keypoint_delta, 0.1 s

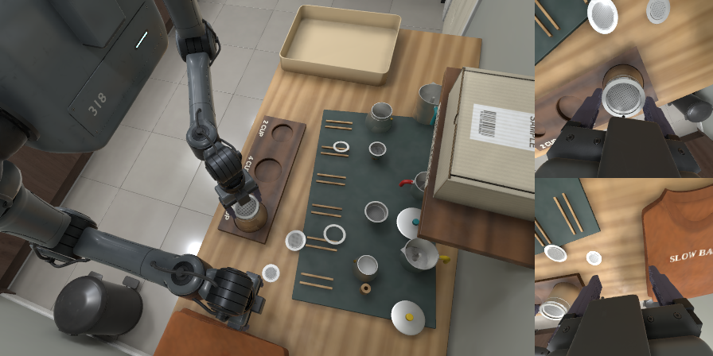R -145 804 77, 0 100 0, -33 0 -94, 86. L -175 858 346, 5 99 -9, -83 -1 -55, 75. Base. Camera 970, -12 89 44, 99 13 0

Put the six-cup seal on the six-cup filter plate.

R500500500 L501504500504500502496500497 B500500500
